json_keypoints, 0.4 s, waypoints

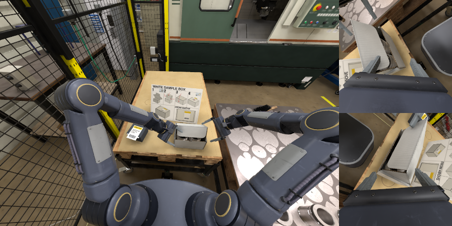R 467 -207 327, 6 62 -78, 79 45 42, 110. L 409 -8 323, 5 -63 -78, -78 46 -42, 85. Base. Head 5 48. Camera 50 6 952, 66 6 -75, 9 -100 0
{"right": {"points": [459.1, -282.3, 420.4, 415.5, -236.6, 299.5, 517.7, -178.3, 354.4]}, "left": {"points": [402.7, 67.2, 415.9, 367.8, 16.2, 300.5, 449.5, -32.2, 344.8]}, "base": [0.0, 0.0, 0.000], "head": [0.086, 0.839]}

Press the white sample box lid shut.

{"right": {"points": [438.1, -286.3, 406.2, 394.3, -240.6, 285.3, 496.5, -182.2, 340.1]}, "left": {"points": [397.7, 66.9, 388.4, 362.6, 16.3, 272.9, 444.8, -31.8, 316.5]}, "base": [0.2, 0.0, 0.000]}
